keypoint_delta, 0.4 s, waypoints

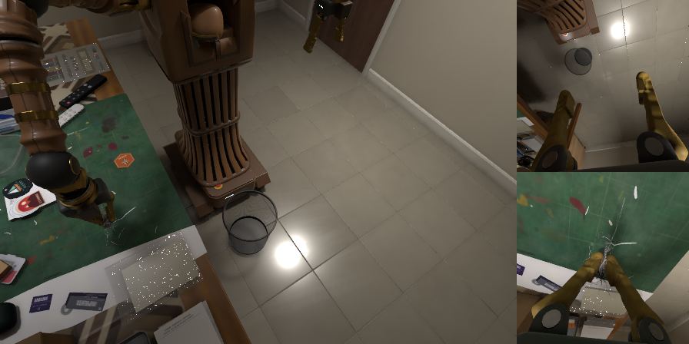R -328 607 258, 1 100 1, 85 -1 53, 2. L 215 414 734, 0 100 0, 85 0 53, 100. Camera 1428, 5 83 55, 100 -6 0

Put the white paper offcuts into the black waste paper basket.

R514445509493499498502499501 L500500500500500500500500500
